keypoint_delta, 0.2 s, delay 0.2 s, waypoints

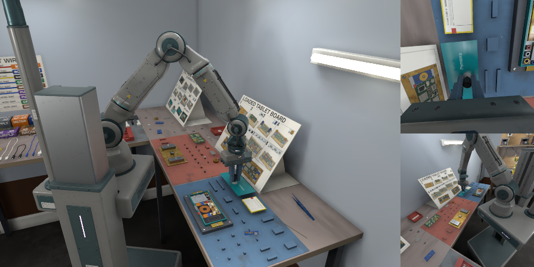R 133 595 896, 0 100 0, -93 0 -36, 17. Base. Camera 636, 0 41 91, 100 0 0

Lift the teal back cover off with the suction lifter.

R515510506462501485493498497 B500500500
